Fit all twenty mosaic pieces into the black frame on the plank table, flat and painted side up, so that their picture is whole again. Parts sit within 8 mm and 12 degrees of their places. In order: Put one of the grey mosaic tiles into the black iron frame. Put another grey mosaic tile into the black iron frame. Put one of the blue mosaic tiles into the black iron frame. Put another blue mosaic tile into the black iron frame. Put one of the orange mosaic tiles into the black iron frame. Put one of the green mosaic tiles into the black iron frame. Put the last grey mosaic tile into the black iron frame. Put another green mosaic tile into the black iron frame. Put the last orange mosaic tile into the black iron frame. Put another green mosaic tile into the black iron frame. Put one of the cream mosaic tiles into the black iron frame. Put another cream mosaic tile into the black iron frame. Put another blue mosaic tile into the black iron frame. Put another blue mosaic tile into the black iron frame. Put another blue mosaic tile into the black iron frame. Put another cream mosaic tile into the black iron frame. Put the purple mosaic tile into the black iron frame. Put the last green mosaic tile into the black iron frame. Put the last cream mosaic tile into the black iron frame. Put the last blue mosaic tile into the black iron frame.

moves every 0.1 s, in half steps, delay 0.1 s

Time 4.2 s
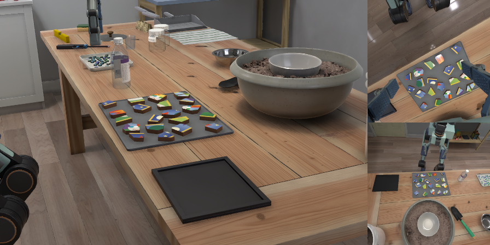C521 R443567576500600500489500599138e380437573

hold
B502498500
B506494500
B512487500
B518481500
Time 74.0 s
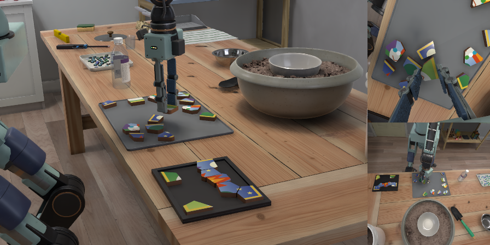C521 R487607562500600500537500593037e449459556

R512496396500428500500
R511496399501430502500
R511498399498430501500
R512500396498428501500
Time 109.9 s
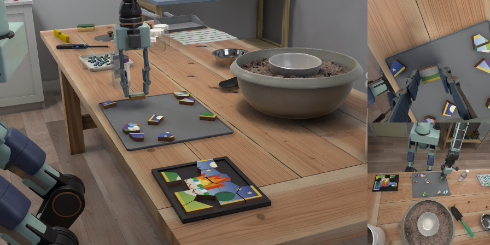C521 R463610604500600501598500520044e424463593

R530486392498538501500
R529488384498540501500
R528490382498540501500
R529492384498540501500
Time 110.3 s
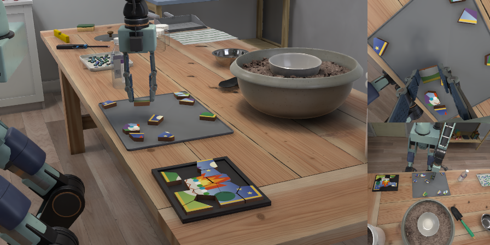C521 R470607580500600501600500491044e433458581

R529494386498540501500
R529496386500538500500
R529496386500538500500
R529496386497540499500
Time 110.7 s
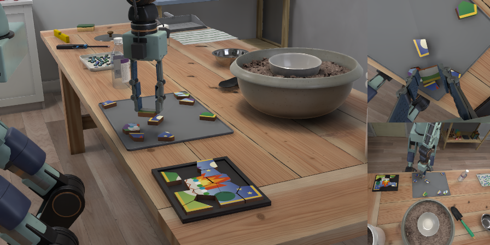C521 R476606555500600501592501462044e442457568

R529498386497540499500
R528500386500538500500
R529502384500538500500
R529502386497540499500
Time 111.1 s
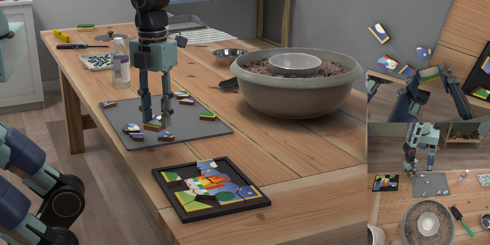C521 R483606530500600501577501436044e450459556

R528504388497540499500
R529506386497540499500
R529508386500540500500
R529508386500540500500
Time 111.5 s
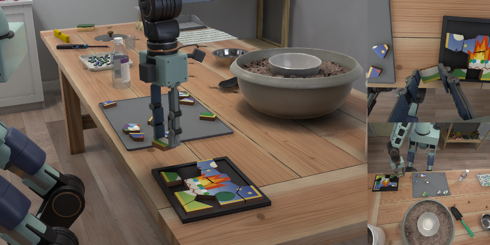C521 R489608505500600500554501416044e458466545

R528510388499538498500
R525514402497532499500
R521516416497528499500
R515516442497520499500
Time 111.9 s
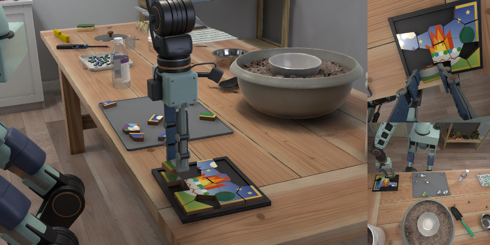C521 R495610483499600500531500405044e465476534

R509514465499512498500
R505508485499506498500
hold
R500500500
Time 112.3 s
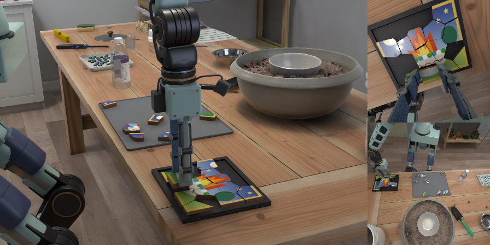C521 R496613479500600500525500403044e466479531

hold
hold
R501502502
R501506504
R501508504
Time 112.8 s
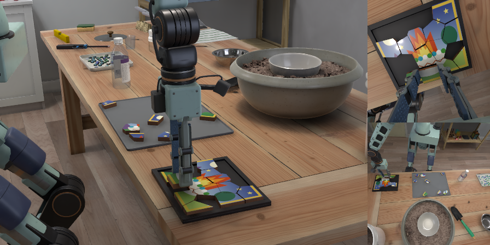C521 R496613479500600500525500403044e467479531

R501508502e504508505
R500508500
R500508500
R498508501
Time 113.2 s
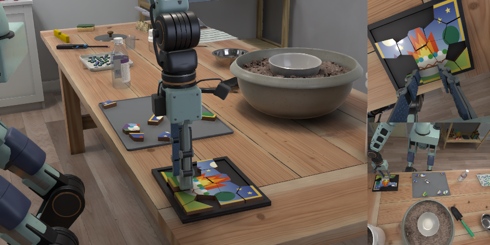C521 R496615479500600500526500403044e467481532

R498508501
hold
hold
hold
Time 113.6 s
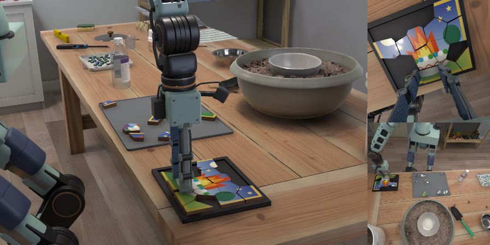C521 R496616479500600500526500403044e468481531

R500500500500500500517
hold
hold
hold
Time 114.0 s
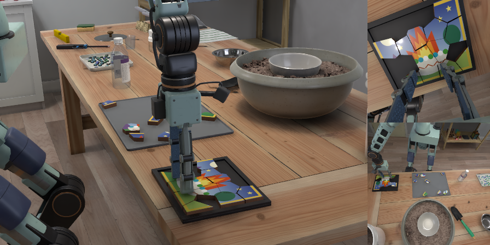C521 R496616479500600500526500403061e468481531

R500492500
R500480500
R501476502500494500500
R498482507500488500500
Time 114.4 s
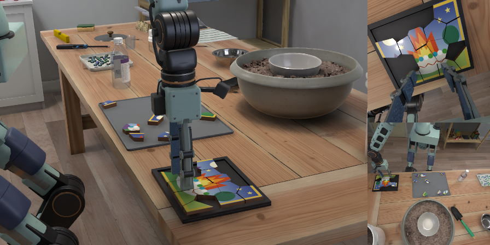C521 R496613479500600500527500404061e467479532

R496488514501476502506
R495490523501462502500
R494492532500448500500
R494490538500438500500
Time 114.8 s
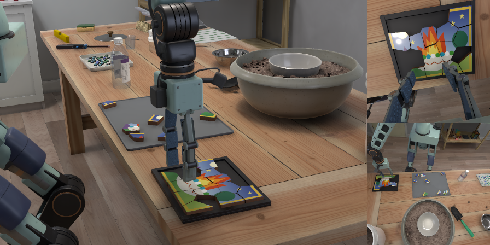C521 R495610484500600500552500415067e464474533

R491492541500432500500
R491494541501430502500
R491494539501432502500
R491494541500432500500
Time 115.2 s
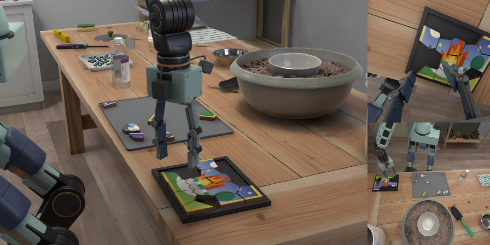C521 R493609493500600500588500452067e460468533

R491496541500432500500
R492496543501430502500
R492498543501430502500
R491498541500432500500
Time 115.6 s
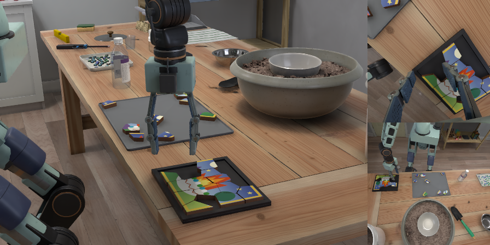C521 R491608502500600500600500502067e457463533

R491498541503432501500
R493498541501432502500
R491498541500432500500
R492498543500432500500
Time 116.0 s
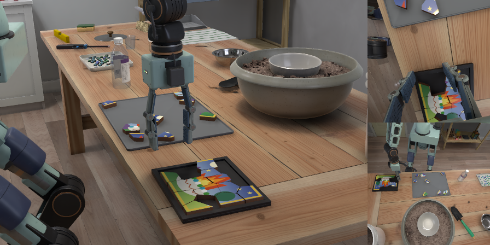C521 R489608511500600500586500551067e454460533

R491498541501430502500
R492500543501432502500
R493500541502432499500
R491500541502430499500
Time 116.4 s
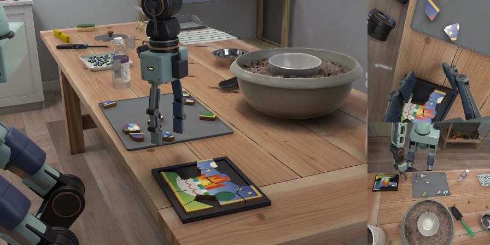C521 R488607520500600500548500588067e452458533

R489500542500432500500
R492500543500432500500
R492500543501432502500
R491502541501432502500
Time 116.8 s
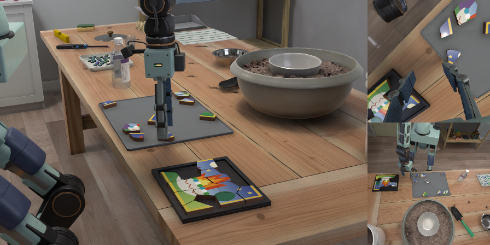C521 R486607529500600500498500600067e451457533

R492502543500432500500
R494502542500430500500
R494502542500430500500
R491502541500432500500
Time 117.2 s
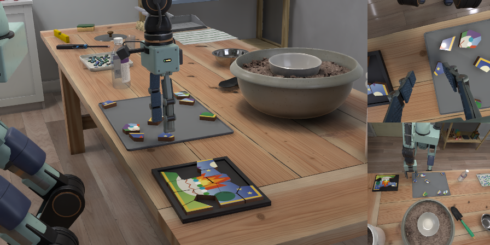C521 R484608538500600500448500585067e451457535

R489502542500432500500
R491502541500432500500
R491504541501432502500
R491504541501432502500
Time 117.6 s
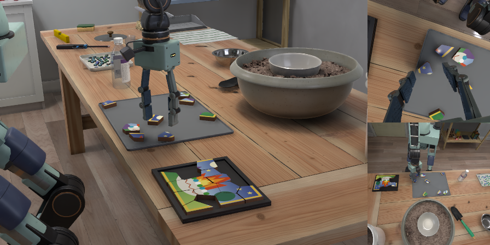C521 R482608547500600500412500548067e451457537

R491504541502432499500
R492504543502432499500
R491504541500432500500
R491506541500432500500
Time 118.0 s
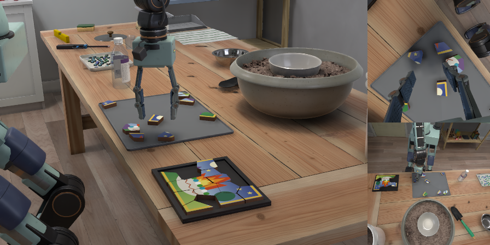C521 R480609556500600500400500498067e452458539

R491506541500432500500e505508515
R491506541500432500500e505508515
R492508543500430500500e508510512
R491510541500432500500e510512509
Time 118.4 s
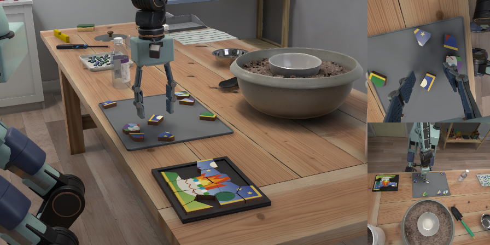C521 R479611565500600500415500448067e454460542

R493510539502438499500e510514509
R493510534502444499500
R494510525500458500500
R495512517500472500500
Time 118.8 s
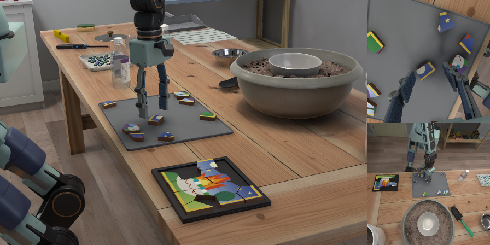C521 R477613573500600500443500418067e456463544

R497508510500486500500
R499504504500494500500
R500500500
hold
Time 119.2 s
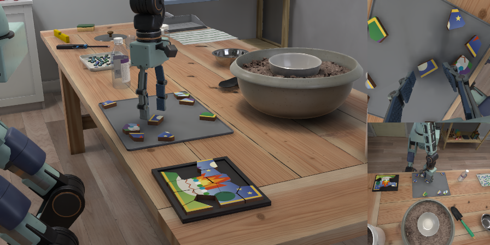C521 R477614574500600500449500414067e456464545

hold
R502510499
R501518497
R501518497
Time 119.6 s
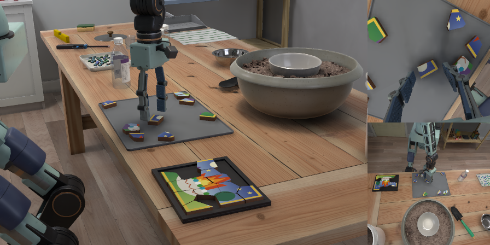C521 R477616573500600500449500414067e457465546

R502512499500500500474
hold
R500502500
hold
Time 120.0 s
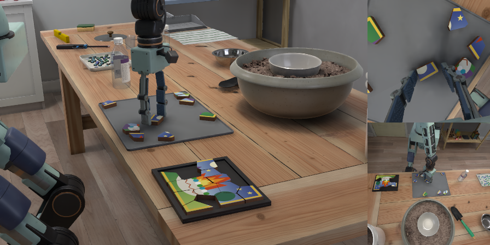C521 R477618573500600500449500414049e458467546

hold
hold
R500498500500500500492
R500486500
R500472500500502500500
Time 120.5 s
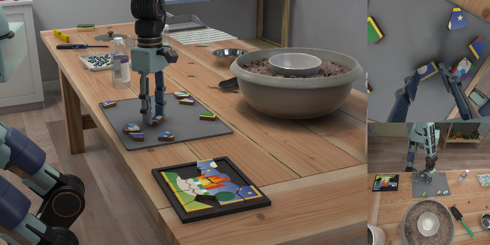C521 R477616573500600500449500414048e458466546

R504472494502508499500
R509478484500518500500
R519480470501532502500
R526480459501544502500
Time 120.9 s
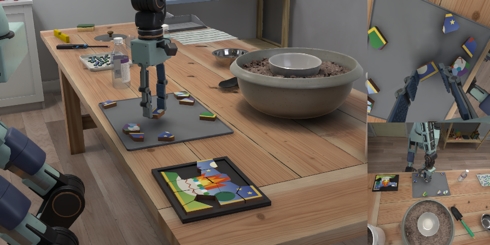C521 R479611570500600500437500422048e455462541

R532484446500556500500
R536486440500564500500
R539488435500568500500
R538490433500568500500
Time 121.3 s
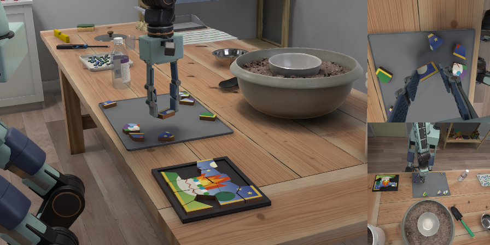C521 R487608557500600501409500458048e454460533

R539492435497568499500
R539494437497568499500
R537496438500568500500
R539498435500568500500
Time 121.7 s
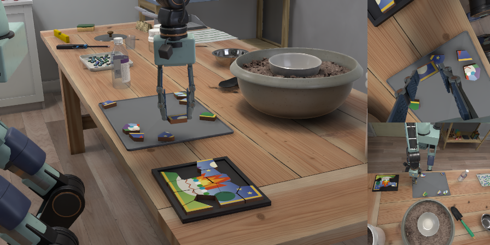C521 R495606544500600500400500509048e454461528

R539500435500568500500
R539500437499568498500
R539500435499568498500
R539502435500568500500
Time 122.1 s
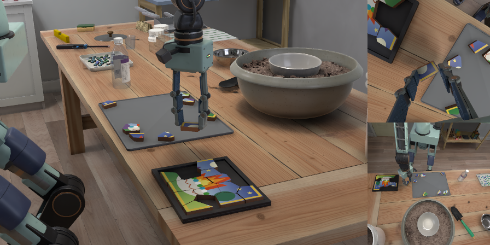C521 R503606530500600500418500557048e456463524

R537506436500568500500
R539508435497568499500
R539510435497568499500
R537512438500566500500
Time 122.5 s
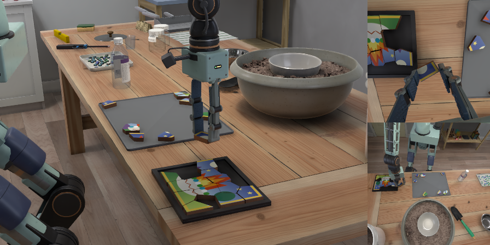C521 R512608516500600500457500590048e459468521

R533516444500560500500
R528516452499550498500
R518516468499534498500
R510516481499520498500
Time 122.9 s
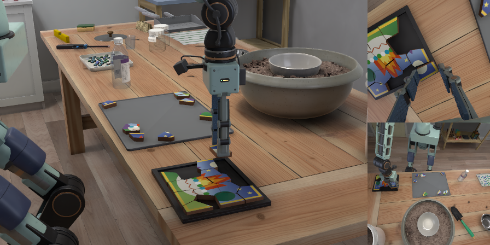C521 R517611506500600501493499600048e463474519

R506510492
R501502497500502500500
hold
R500500500
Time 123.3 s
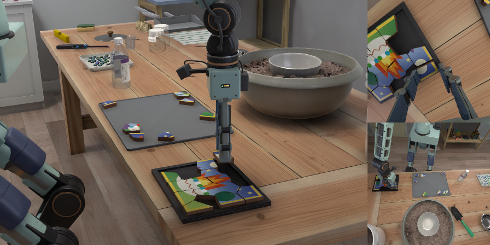C521 R518613505500600500497500600048e463476518

hold
R500502500
R498506501500502500500
R498510501
R500510500
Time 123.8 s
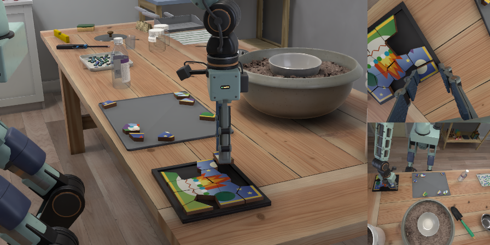C521 R518614505500600500498500600048e464477518

R500510500
R500512500
R500512500
R500510500
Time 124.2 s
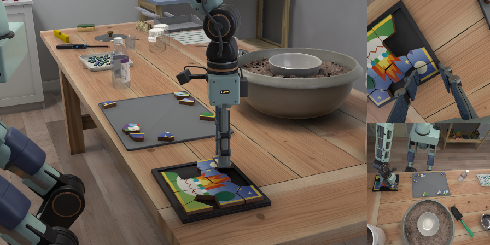C521 R518617505500600500498500600048e465478518

hold
hold
hold
R500500500500500500510
R500500500500500500506
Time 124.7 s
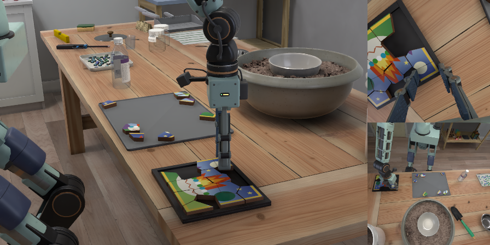C521 R518617505500600500498500600049e465479518

hold
hold
R500494500
R500482500
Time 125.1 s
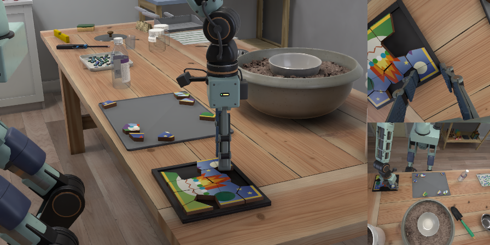C521 R518617505500600500498500600054e465478518

R496472506500504500500
R486472515500512500500
R472474533500524500500
R457476553500540500500
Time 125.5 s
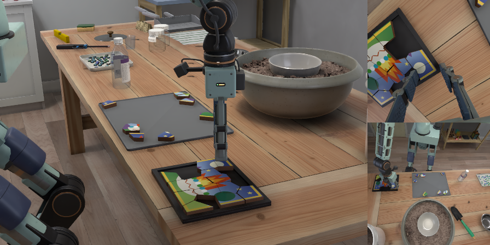C521 R515611508501600500507500600054e462472522

R441480572500554500500
R428486585501566502500
R422494591501570502500
R423502593501570502500
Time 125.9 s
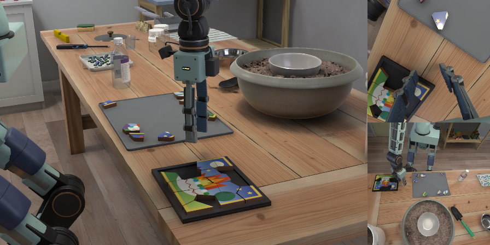C521 R500608526501600500551499586054e456463537

R427510587500566500500
R438516575500558500500
R452522557501546502500
R469524539501530502500
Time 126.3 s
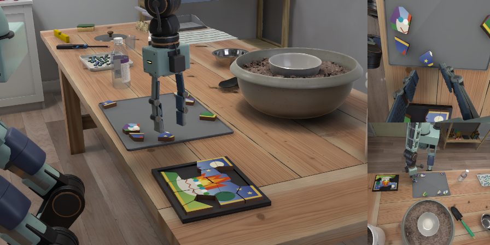C521 R486611542501600500583499556054e453461550

R482518521501514502500
hold
R498502501
R500502500500500500500
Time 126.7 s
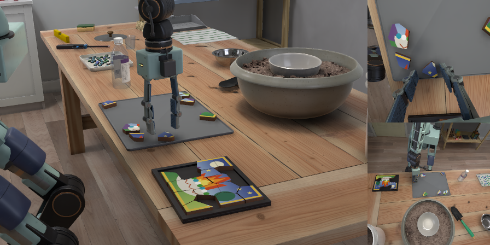C521 R484614545500600500586500550054e453462552

hold
hold
R500508500
R499518503
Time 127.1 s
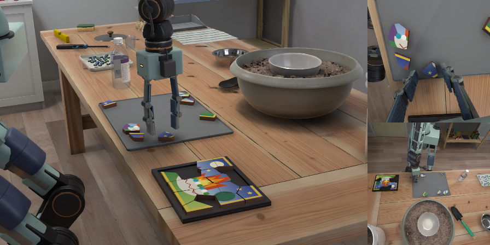C521 R484614545500600500586500550054e454463553

R499518503
R500512500500500500474
R500506500
hold
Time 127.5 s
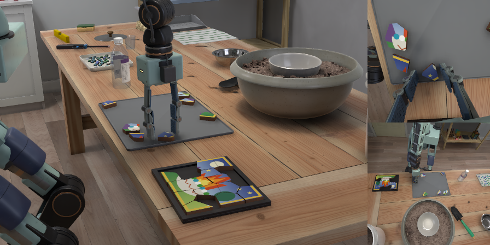C521 R484617546500600500586500550045e455465552

hold
hold
hold
R500498500500500500491
R500486500
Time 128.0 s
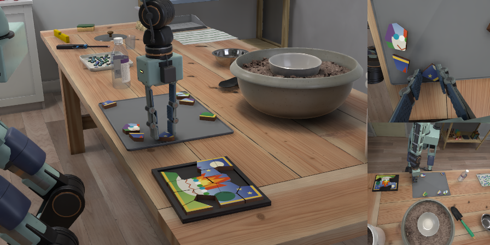C521 R484617546500600500586500550035e455465552

R501472497
R507468489500494500500
R515472478500486500500
R529474456500474500500
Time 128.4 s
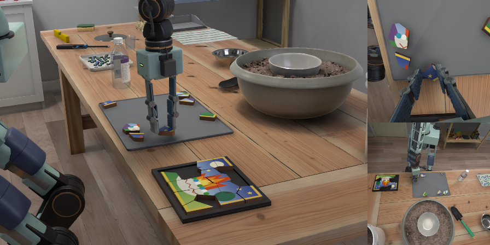C521 R485612544500600500585500553034e452461551

R541476437500462500500
R552480420500452500500
R557484410500446500500
R561490402500442500500
